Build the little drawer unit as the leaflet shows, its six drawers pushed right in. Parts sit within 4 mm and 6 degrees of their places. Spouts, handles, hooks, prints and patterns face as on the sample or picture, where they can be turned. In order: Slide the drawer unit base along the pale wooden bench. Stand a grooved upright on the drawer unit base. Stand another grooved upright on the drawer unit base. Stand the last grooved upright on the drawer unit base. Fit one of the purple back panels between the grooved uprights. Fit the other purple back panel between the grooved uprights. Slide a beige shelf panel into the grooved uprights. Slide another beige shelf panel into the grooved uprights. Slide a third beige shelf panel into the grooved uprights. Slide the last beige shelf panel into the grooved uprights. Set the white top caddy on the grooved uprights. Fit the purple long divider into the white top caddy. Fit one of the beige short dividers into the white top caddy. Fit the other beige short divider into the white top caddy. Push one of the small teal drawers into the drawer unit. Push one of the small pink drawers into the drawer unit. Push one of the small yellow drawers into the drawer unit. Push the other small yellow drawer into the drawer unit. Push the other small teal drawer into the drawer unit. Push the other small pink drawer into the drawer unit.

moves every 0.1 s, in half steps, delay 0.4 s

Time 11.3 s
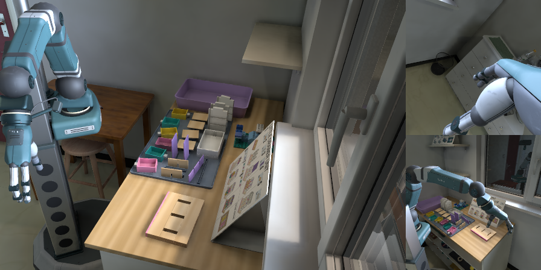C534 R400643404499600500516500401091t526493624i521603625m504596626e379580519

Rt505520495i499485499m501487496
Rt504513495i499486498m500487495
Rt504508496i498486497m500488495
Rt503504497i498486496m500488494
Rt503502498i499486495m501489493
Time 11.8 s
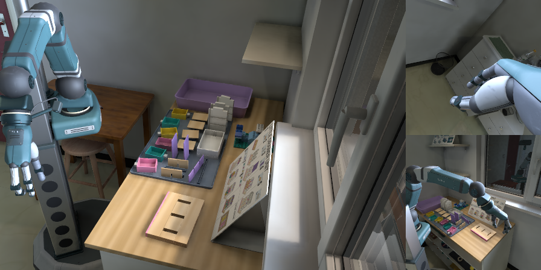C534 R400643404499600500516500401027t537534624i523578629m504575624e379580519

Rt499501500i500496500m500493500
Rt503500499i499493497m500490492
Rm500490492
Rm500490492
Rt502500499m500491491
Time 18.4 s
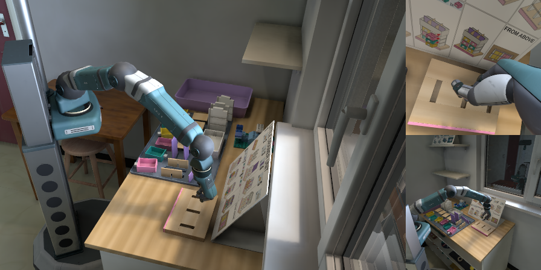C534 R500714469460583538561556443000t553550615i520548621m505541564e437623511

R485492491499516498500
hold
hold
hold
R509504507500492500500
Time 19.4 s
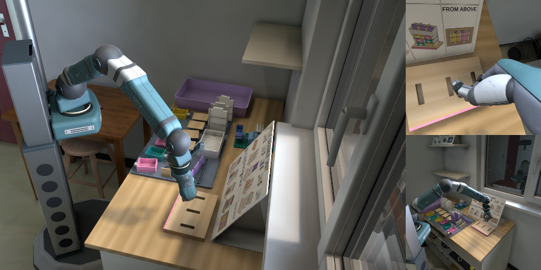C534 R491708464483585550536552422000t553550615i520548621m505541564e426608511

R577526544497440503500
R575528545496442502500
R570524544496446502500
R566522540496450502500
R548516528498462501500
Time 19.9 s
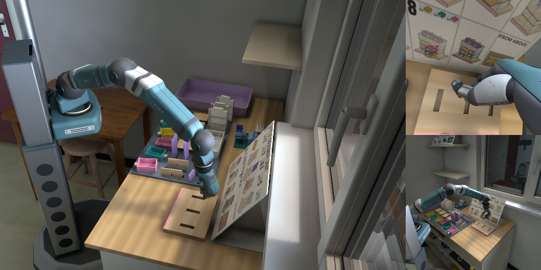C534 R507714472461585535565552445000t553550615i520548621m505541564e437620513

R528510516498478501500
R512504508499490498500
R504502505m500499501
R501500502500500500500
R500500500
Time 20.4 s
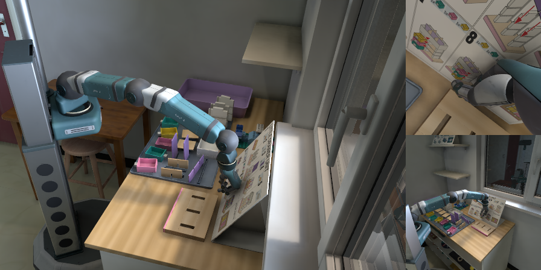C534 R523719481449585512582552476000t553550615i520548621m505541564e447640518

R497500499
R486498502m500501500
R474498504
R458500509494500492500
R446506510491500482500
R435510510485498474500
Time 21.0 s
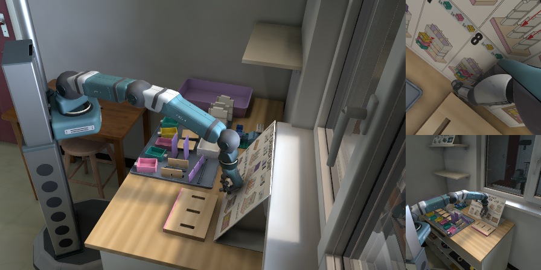C534 R524720482449586511583552478000t553550615i520548621m505540564e448642519

R430518509480496467500
R428522510477496464500
R433524510477496466500
R452526509483498475500
R472530505490498487500
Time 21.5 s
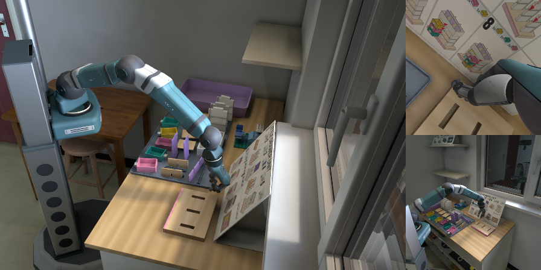C534 R514721483457590506587543475000t553550615i520548621m505540564e440617521

R487528501496498495500
R496524500
R500516500
R500512500t500501499
Rt500499500
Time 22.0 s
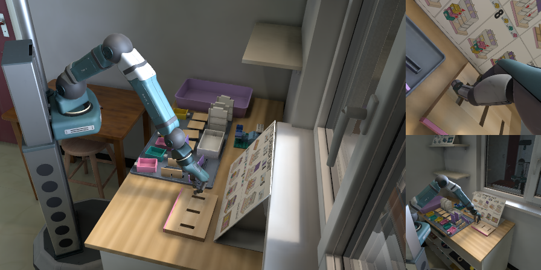C534 R500727485484598487596512473000t553550615i520548621m505540564e431603523

Rt500496500
Rt501495501
Rt501495501
Rt500498500
R495504493500502500500t500500499
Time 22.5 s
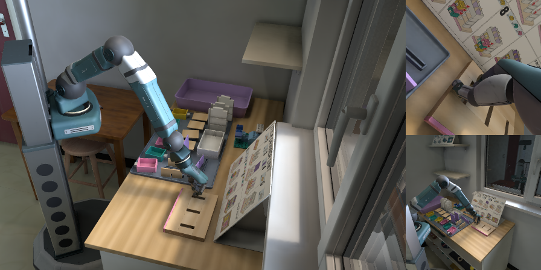C534 R499730485485598487596511473000t552551614i520548621m505540564e433605523

R495498493504508498500t500504498
R495498493510522492500t499507497
R495498493518538486500t500506498
R495500493521546483500t501501501
R496502495521544483500
R497504497514532488500t501497502
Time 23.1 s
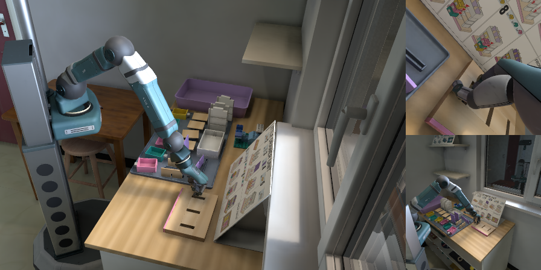C534 R499730485485598488595511471000t551550612i520548621m505540564e432605523

R497506499508518492500t501498502
R500506500
R500506500502502499500
Rt500499501
hold
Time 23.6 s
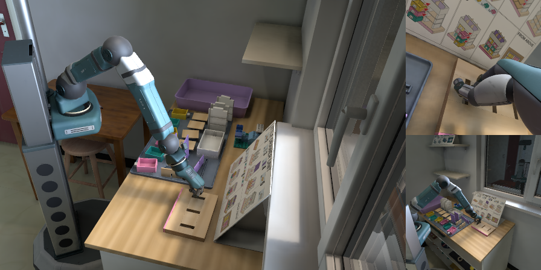C534 R499731485498600508580506441000t552553612i520548621m505540564e431605521

hold
R496504502i501499500
R494506500i501499501
R486504502498500501500
R477502503498498501500t500497501
R472502505t501492502i500499499
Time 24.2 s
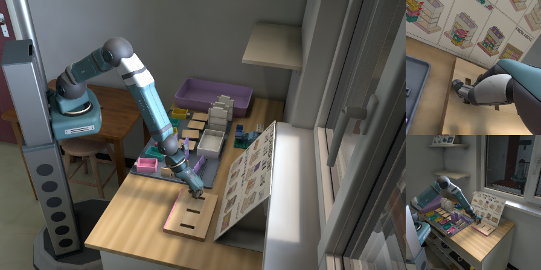C534 R499732485500600510578506438000t552551614i520548621m505540564e432605521

R469502504499498503500t501491502i499496498
R467504503497498503500t501492502i498495497
R464504502497498503500t501497500i498492495
R461504501497498503500t500502499i498489495
R462502498497498503500t500506499i500495498
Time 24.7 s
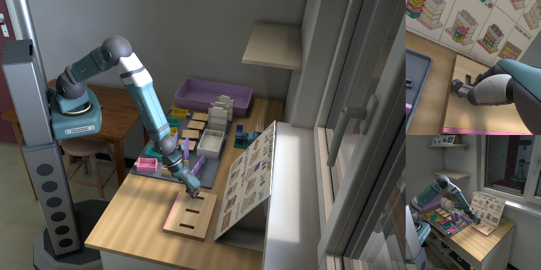C534 R495732485500600508579505439000t553549614i522551624m505540564e430604521

R465500499497498503500t499510499i500496499
R464500497497496503500t497515496i501495498
R464502496495496504500t495518493i500492496
R464502496t496514495i499489494
R466502497497498503500t498508497
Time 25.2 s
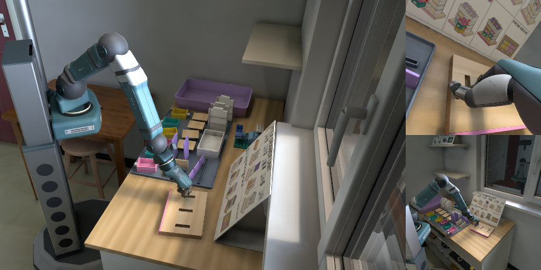C534 R487732486498600506580505440000t556545615i520548622m505540564e428601521

R471502497497498503500t499502499
R481502495
hold
hold
hold
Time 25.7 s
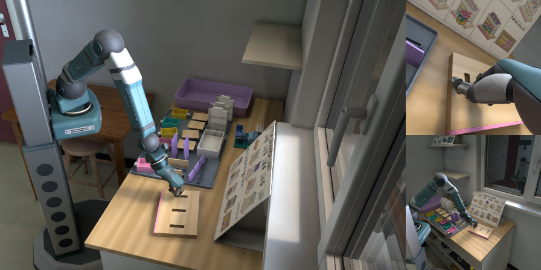C534 R479732485495600502582505443000t559551613i522551623m505540564e425599520

R498496496
R500492494
R500480494t499500500i499501501
R500472496501500502500t501497501i499506503
R508472499502496506500t500498500
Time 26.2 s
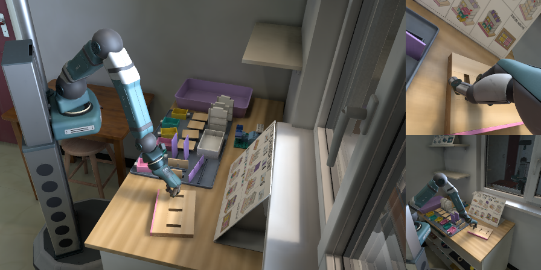C534 R477732485495600501582505443000t560549613i521547621m505540564e424598520

R522478502503488512500t500501500i500502501
R531488502505484517500t499503499i501499499
R522494502504488514500
hold
R501500502500500500500
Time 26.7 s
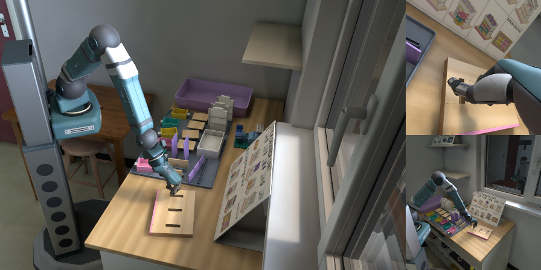C534 R478727485493600502582507444000t560547613i520549622m505540564e422595522

hold
R500500500500500500500t500501500
R516498502502492510500
R536498504507480521500
R561500507509468533500
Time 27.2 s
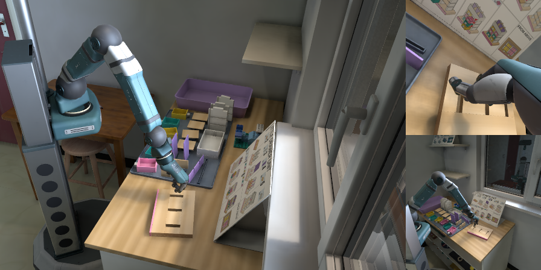C534 R482726485484599503586516451000t559550613i521548621m505540564e423596523

R575498508514460540500
R578496511515458541500
R574498512517458541500
R557498511515468531500
R537498506510480520500
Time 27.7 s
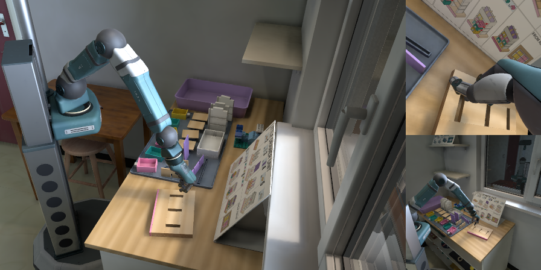C534 R488725486470595504588530464000t559551613i521548621m505540564e428601522

R519496503505488511500
hold
R500498500500500500500
hold
R500500500
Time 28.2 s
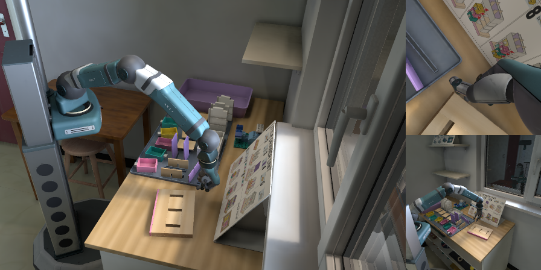C534 R504724488441581501581559497000t559551613i521548621m505540564e442622521

hold
hold
R502500499
hold
hold
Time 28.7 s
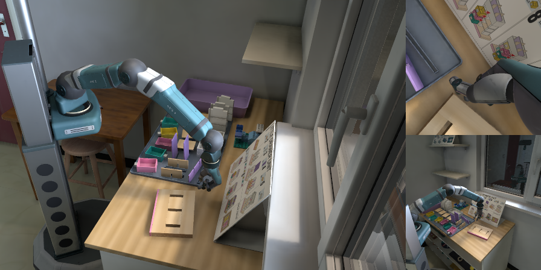C534 R504724488440580501580560499000t559551613i521548621m505540564e443623521

hold
R498516501
R497532499
R497542499
R498542501
R488530503499496498500
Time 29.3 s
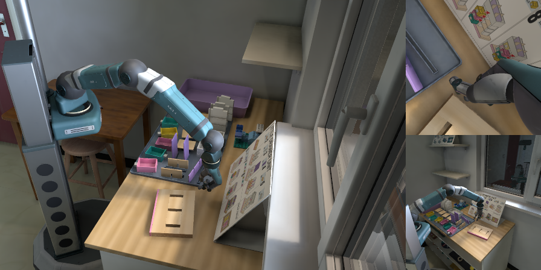C534 R505724488440580501580560499000t559551613i521548621m505540564e443624521

R476516504499492498500
R469504504500488500500
R466500507500486500500i500499500
R463500509500482500500i499497500
R460502508501482502500i499496500
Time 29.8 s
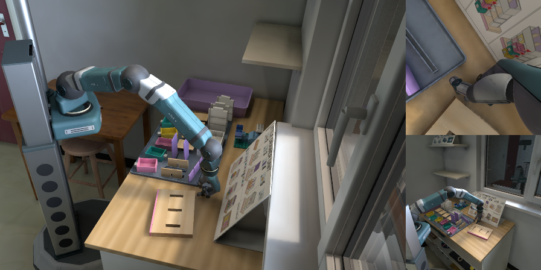C534 R503734488440580500580560500000t559551613i521548621m505540564e445628520

R461502505501482502500i499495499
R462502503500482500500i500495498
R462500503500482500500i500497498
R464498502501482502500i501501499
R463500500501482502500i502505500
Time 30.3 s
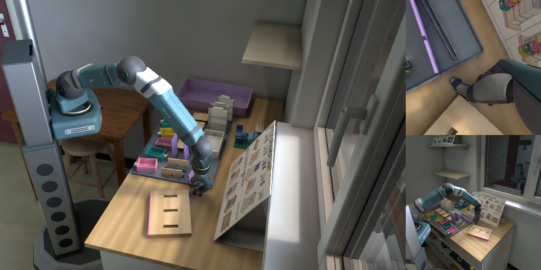C534 R495734490441580492580560510000t559551613i520548622m505540564e442621521

R462500498500482500500i502505501
R462500498500482500500i501502500
R465498499501482502500i499498500
R480482498501488502500i498493498
R497460493500494500500i498493499
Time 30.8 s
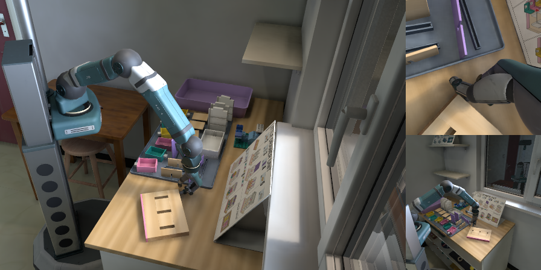C534 R486734490443580482576560524000t559551613i521549621m505540564e438614521

R500444468498490496500i498493498
R495440441496484495500i499494498
R489440427495480493500i500500499
R489440422493478494500i501503500
R490440424494478496500i501504501
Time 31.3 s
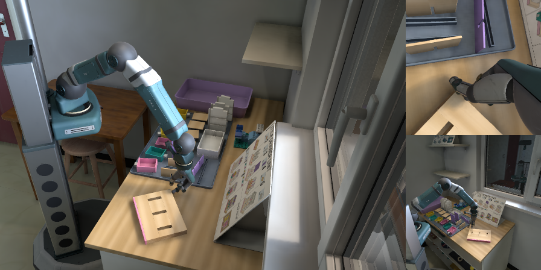C534 R480730489445580475573560533000t559551613i521548622m505540564e434609521

R492446430494480496500
R492458445494484496500
R494472464497490497500
R497488482
R500496494500498500500
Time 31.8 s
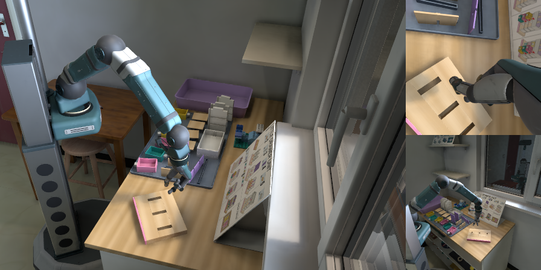C534 R478714470455581462569558543000t559551613i520546621m505540564e426602518

hold
hold
hold
hold
hold
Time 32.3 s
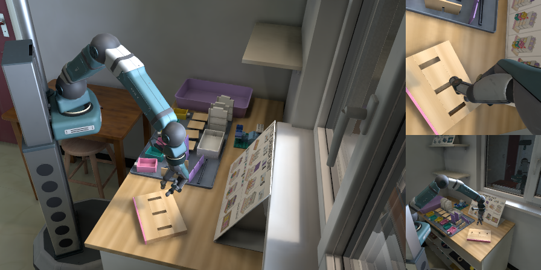C534 R477707461460581456566558547000t559551613i521547621m505540564e424601516

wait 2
R498486501
R499466503
R502440514500496500500
R504424535500490500500
R509430568498480501500
R511448599498470501500
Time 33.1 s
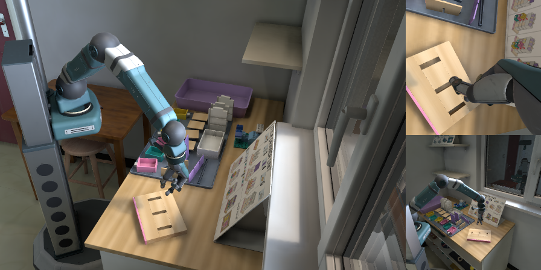C534 R477705462460581456566558547000t559551613i521547621m505540564e423600516

R514466618498462501500
R515480626498460501500
R514486628498458501500
R515486630497458499500
R515486630497456499500
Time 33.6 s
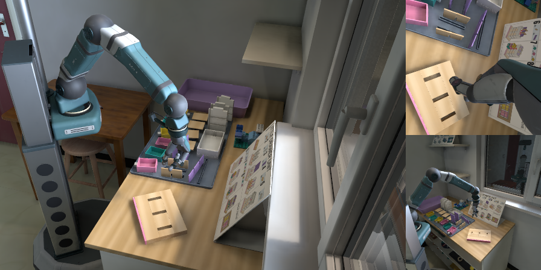C534 R479689478469580449557559557000t559551613i521547621m505540564e417589527

R514486628498456501500
R514486628498454501500
R514488628498454501500
R513488620497458499500
R513488605497462499500
